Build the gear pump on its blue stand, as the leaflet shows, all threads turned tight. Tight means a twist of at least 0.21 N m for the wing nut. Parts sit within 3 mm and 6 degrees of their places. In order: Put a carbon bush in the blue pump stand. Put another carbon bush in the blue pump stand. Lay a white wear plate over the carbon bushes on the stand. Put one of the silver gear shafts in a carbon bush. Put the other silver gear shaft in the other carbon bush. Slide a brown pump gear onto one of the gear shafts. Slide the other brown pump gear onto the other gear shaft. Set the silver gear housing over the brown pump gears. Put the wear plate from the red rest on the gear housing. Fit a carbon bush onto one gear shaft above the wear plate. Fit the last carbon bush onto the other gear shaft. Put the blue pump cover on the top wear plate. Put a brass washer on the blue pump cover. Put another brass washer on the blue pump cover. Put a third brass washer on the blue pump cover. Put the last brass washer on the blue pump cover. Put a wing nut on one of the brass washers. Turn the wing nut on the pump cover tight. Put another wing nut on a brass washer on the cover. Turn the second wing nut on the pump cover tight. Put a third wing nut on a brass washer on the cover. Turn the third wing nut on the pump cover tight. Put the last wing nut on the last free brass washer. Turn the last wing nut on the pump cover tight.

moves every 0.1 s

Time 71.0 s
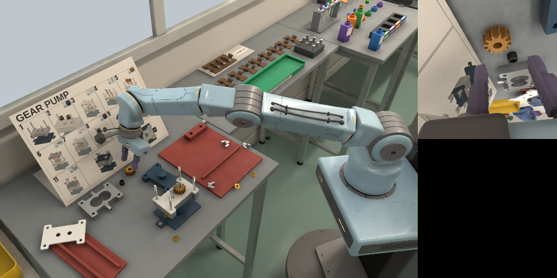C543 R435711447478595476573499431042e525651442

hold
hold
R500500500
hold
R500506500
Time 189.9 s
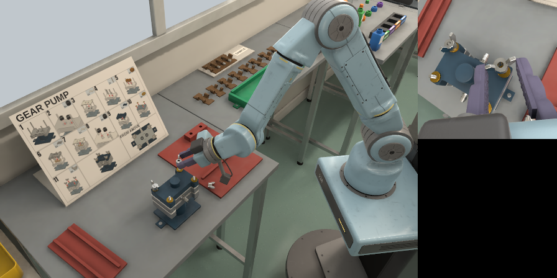C543 R481683418418557506509503600030e567588437

hold
hold
R500504500501501500500
R500508501501501499500
R500508500
R500505500
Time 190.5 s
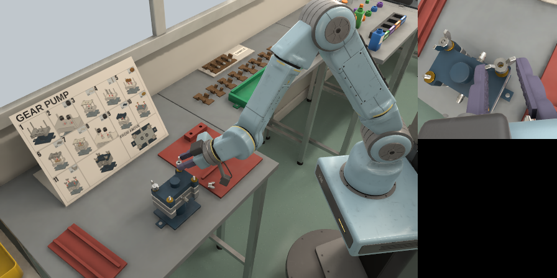C543 R481685418419558507510502599030e565589437

R500505499
R500506500
R500506500
R500505500
hold
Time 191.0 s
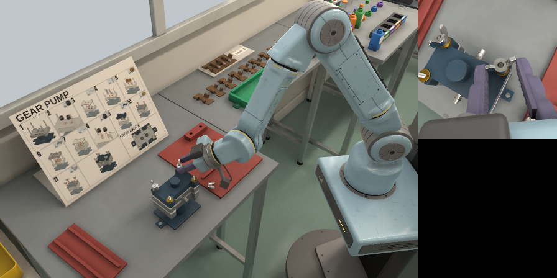C543 R481688418419558507510502599030e563590437

hold
R500501501500500500510
R500501500500500500508
hold
hold
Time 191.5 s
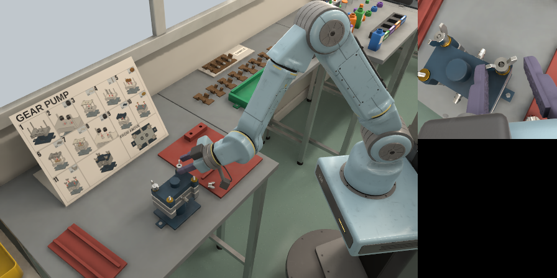C543 R481688417419558507510502600038e563590437

R499500501500499499500
R499496500503494496500
R499491499506489494500
R499488499507486493500
R499489500507485492500
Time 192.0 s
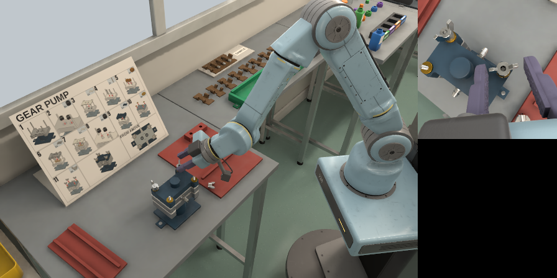C543 R480685417423564500495495600038e566588437

R500493501507486492500
R501496501507485492500
R502499501507485491500
R501500501507486492500
R501500500507486492500
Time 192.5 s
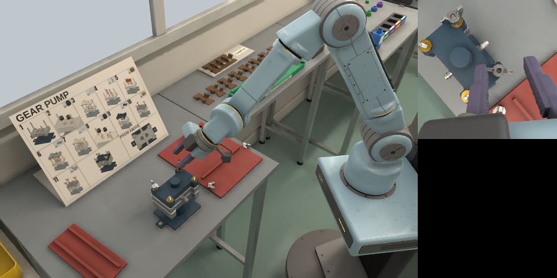C543 R481683418436576489466485593038e570585435

R501500502507486492500
R501500502507485492500
R501501501507485492500
R501501501507486492500e496503491
R501501501507486492500
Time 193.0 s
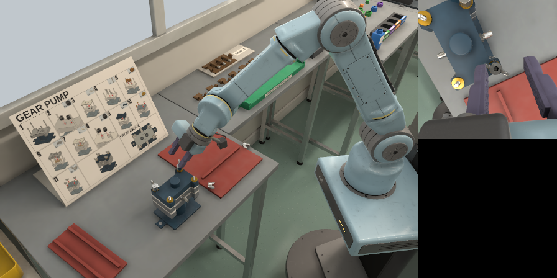C543 R481683419453587484440481578038e569586431

R501501501507485492500
R501501502507485492500
R502500502507486492500
R502501501507486492500
R501501501507486492500
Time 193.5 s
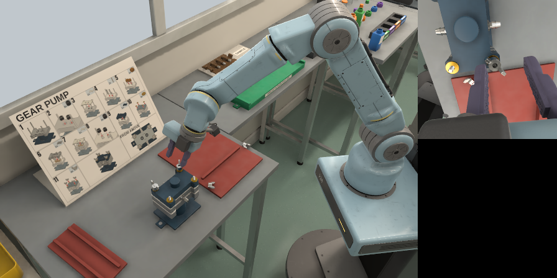C543 R482684419471595485418484555038e565589430

R501501501507486492500
R501501501507485492500
R501502501507485492500
R502501501507486492500
R502501500507485491500
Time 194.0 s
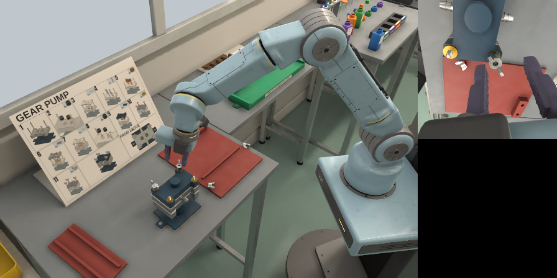C543 R483684420490599493405492529038e560593428

R501501500507485492500
R500502500507487493500
R500504499504492495500
R500507500
R500507501
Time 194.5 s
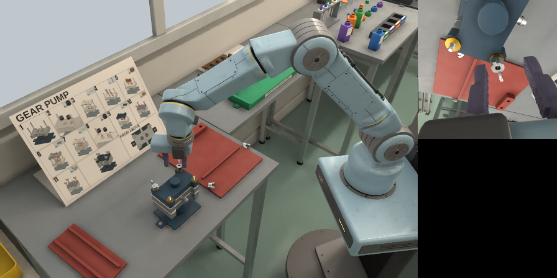C543 R483686420501600500401501510038e555597427

R500505500
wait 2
R500500500
hold
R499501499
R494500493501499500500
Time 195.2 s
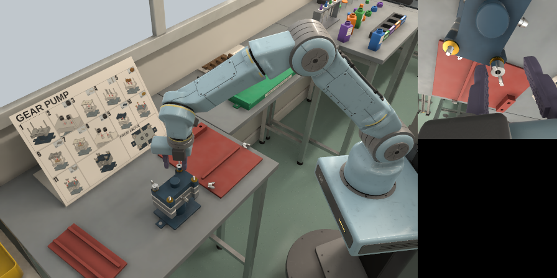C543 R483688420501600500401501511038e555598427

R489500488
R484500493
R481501503
R484500513
R491500519
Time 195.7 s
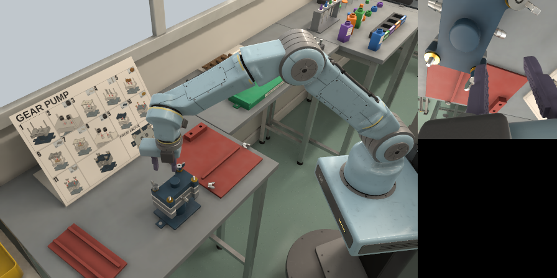C543 R475688419501600501400501510038e550603426

R501500522
R508500521500500501500
R515500513e511488503
R519500504
R519500493
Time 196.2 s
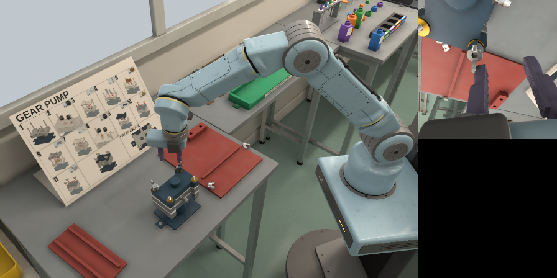C543 R480688427500600501400500510038e553599429

R515500486
R506500479
R498500477
R489500481
R483500488
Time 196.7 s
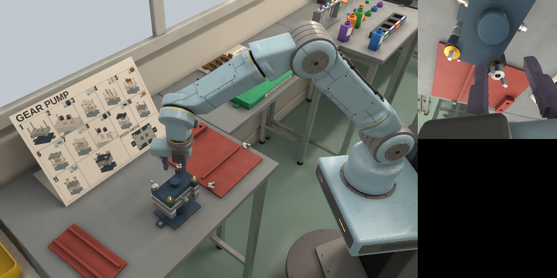C543 R482688418501600501400500510038e554599425

R480500500
R482500508
R488501517
R496501522
R505500522
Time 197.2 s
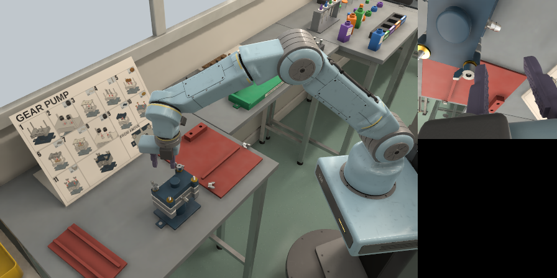C543 R475688423501600501400501510038e549603427

R513500518
R518500507
R519499498
R516500489
R510500481
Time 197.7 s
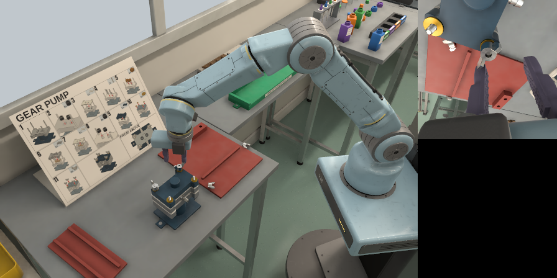C543 R483688425500600501400500510038e555597429

R501500477
R493500478
R486500485
R481501495
R481500505
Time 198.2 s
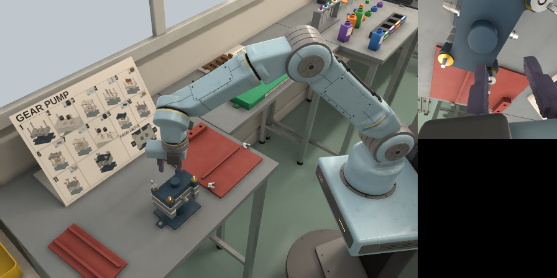C543 R479688417501600501400501510038e552601425

R484500514
R493500520
R501500523
R510500519
R517500513
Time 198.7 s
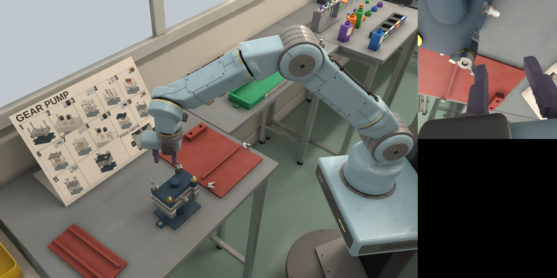C543 R477688426501600501400501510038e551602429

R520500502
R518500493
R512500483
R505500478e503499486
R496500478
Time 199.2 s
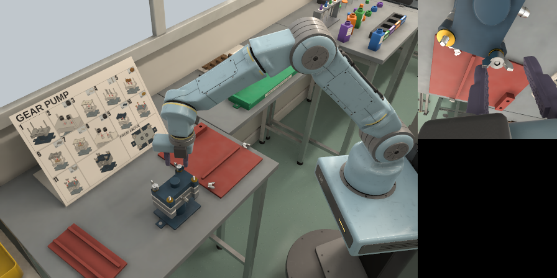C543 R484688422501600501400500510038e555597427

R488500481
R482501491
R481501501
R483500510
R488500518
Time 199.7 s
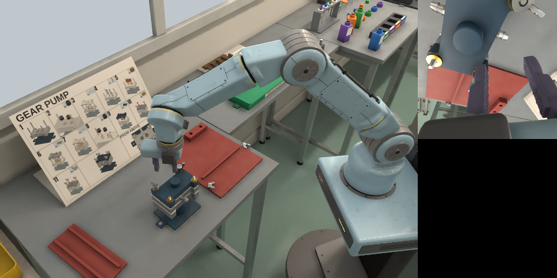C543 R476688419501600501400501510038e550603425

R498500522
R507500522
R514500515
R519500506
R519500496
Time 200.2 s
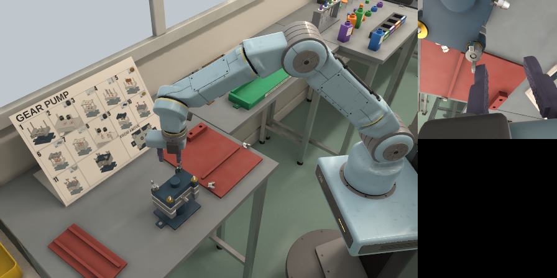C543 R480688427500600501400500510038e553599430

R516500488
R508500479
R501500477
R496499482
R493499491
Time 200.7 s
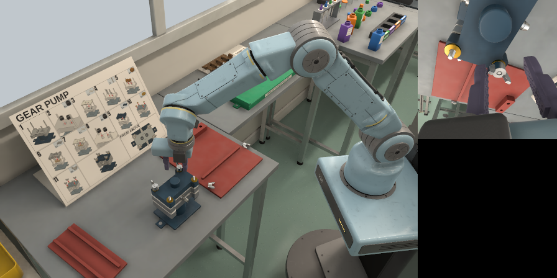C543 R483688418501600501400500510038e555598425

R491499497
R489498498
R491498499
R492497500
hold
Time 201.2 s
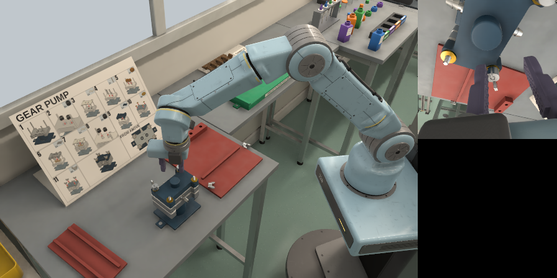C543 R481688418502600501401502510038e553600425

hold
R498496500
R502493501
R505485504499504501500
R509479508498509500500
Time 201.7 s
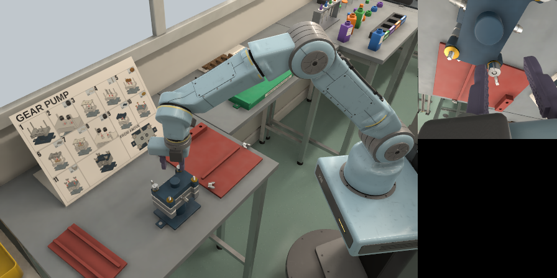C543 R482685418501600501401501512038e555598425

R512485512498514499500
R514496515498517499500
R515505516498518499500
R516508517497518499500
R515509516497518499500
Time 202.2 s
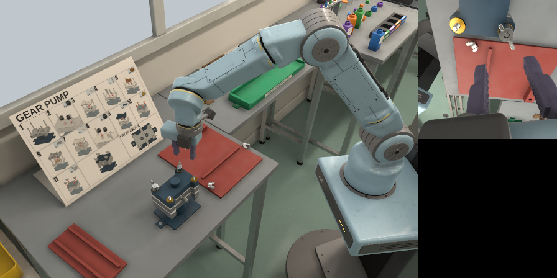C543 R490683426502600496409504542038e561592429

R515510517498518499500
R515511516498517498500
R515511516497518498500e504497503
R515511517497518499500
R515510516498517499500
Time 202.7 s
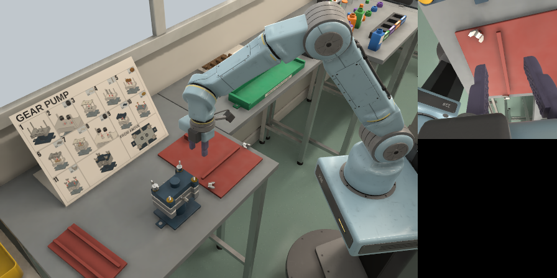C543 R498689434502599490428508569038e564590431

R515511517498518499500
R515511516497518499500
R515511516497518499500
R515511516498518498500
R515511516498518498500
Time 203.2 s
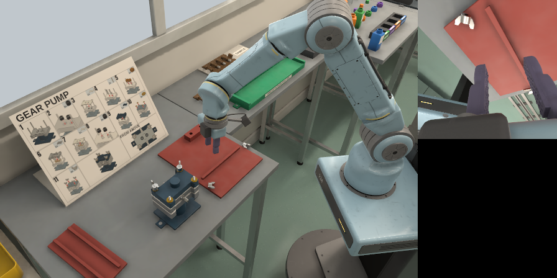C543 R507695443500599485456513589038e566588435

R514511516498518499500
R514511517497518499500
R515511516497518499500
R515511517498518499500
R515510516498517498500
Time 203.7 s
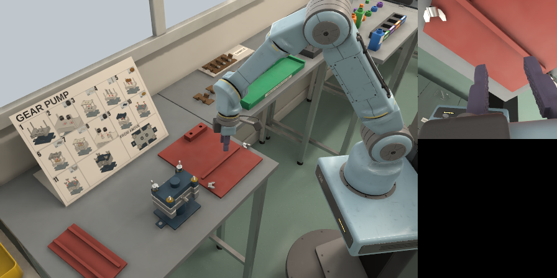C543 R515701452496598481490518598038e566588440

R515511517497517498500
R514511517497518499500
R515511516498518499500
R515511516498518499500
R515511517497518499500
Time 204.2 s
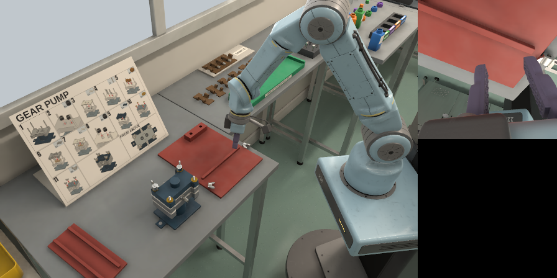C543 R524707461491597479523523595038e566589446

R515511517497518499500
R514511516498517498500e497503509
R513510515498516498500e497504509
R511508512498513499500e498503509
R508505509499509500500e500501508
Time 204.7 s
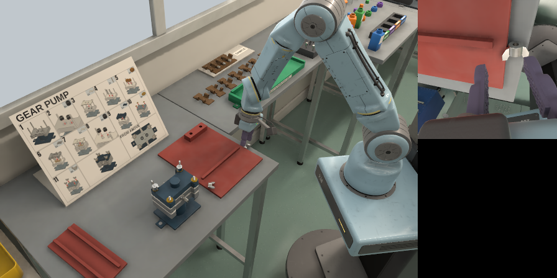C543 R531712469487597478551526582038e566590453

R504503504500505500500
hold
hold
hold
R499507500
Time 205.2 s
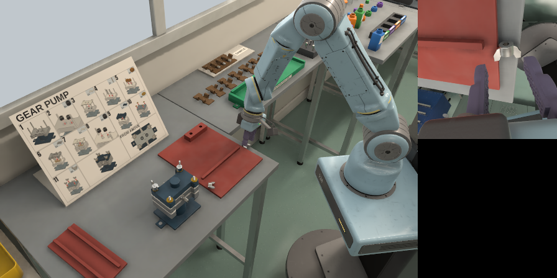C543 R532713470486597478555526580038e566590454

R499513500499500500500
R500513500
R500509500
R501504500
R501502501
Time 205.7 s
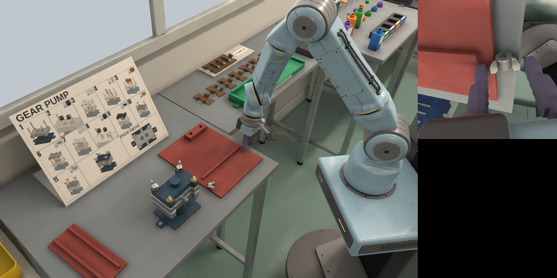C543 R532718470486596477555527579038e563594457

hold
hold
R500500500500500500462
hold
hold
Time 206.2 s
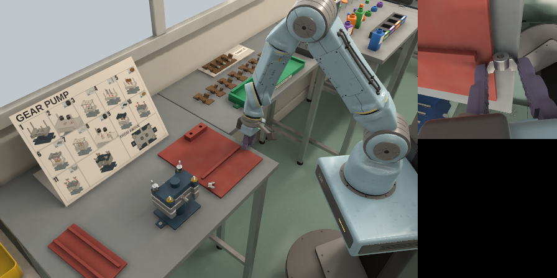C543 R532718470486596477555527579032e562594458

hold
hold
hold
hold
hold
R499489499499501500500
